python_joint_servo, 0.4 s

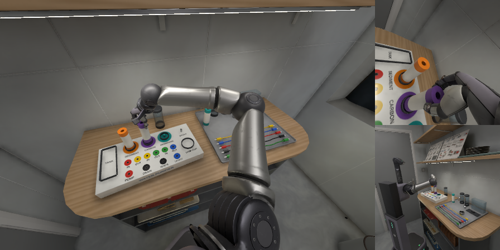R joints 123 60 66 107 -93 -59 35, 536 -174 1023, 0 0 -100, 97 24 0, 30, tips 13 16 104, 20 59 105, 5 59 105, -9 36 46. Torso joints 734. Base. Head -43 45. Camera 111 -57 1410, 52 -48 -70, -68 -74 0
arm.servo_j([2.152, 1.051, 1.156, 1.860, -1.626, -1.030, 0.605])
arm.gripper.move(0.030)
arm.move_thumb(0.013, 0.016, 0.104)
arm.move_index(0.020, 0.059, 0.105)
arm.move_middle(0.005, 0.059, 0.105)
arm.move_ring(-0.009, 0.036, 0.046)
torso.move(0.734)
base.move(0.000, 0.000, 0.000)
head.move(-0.742, 0.780)

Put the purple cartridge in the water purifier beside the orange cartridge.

arm.servo_j([2.132, 1.057, 1.132, 1.878, -1.663, -0.994, 0.627])
arm.gripper.move(0.016)
arm.move_thumb(0.014, 0.038, 0.098)
arm.move_index(0.018, 0.048, 0.102)
arm.move_middle(0.005, 0.049, 0.102)
